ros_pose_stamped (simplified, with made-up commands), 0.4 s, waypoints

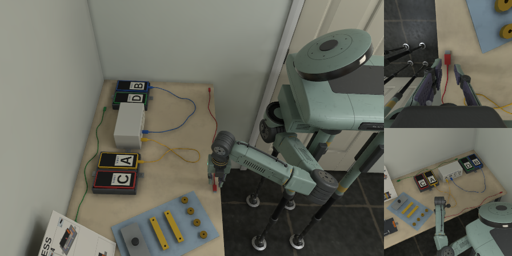R 494 224 897, 0 0 -100, 100 -1 0, 28. Base. Camera 648 881 1983, -4 -65 -76, -100 0 5
pose: {position: {x: 0.4943, y: 0.2240, z: 0.8965}, orientation: {x: 0.710, y: 0.704, z: -0.001, w: 0.001}}
gripper: {position: 0.0281}
base: {forward: 0.0000, left: 0.0000, turn_left: 0.000}

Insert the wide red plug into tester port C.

pose: {position: {x: 0.4944, y: 0.2239, z: 0.8661}, orientation: {x: 0.707, y: 0.707, z: -0.001, w: 0.001}}
base: {forward: 0.0004, left: -0.0006, turn_left: 0.000}
